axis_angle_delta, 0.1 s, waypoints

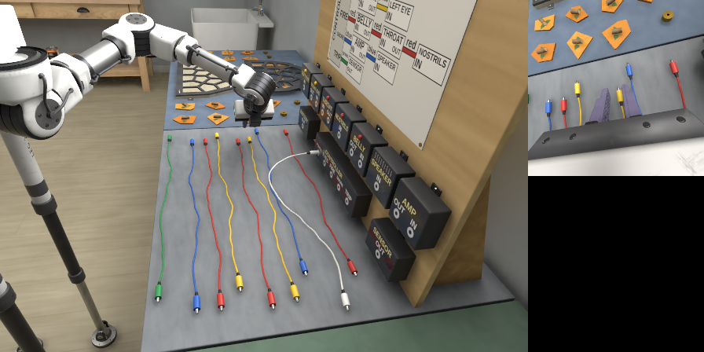R 736 262 71, 0 64 -77, 100 1 0, 22. Base. Camera 574 -711 574, 18 79 -58, 98 -19 5

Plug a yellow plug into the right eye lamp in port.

position: 0.0 -0.2 -3.1; rotation: -0.01 -0.07 -1.00 1.3
base: 0.0 0.0 0.0
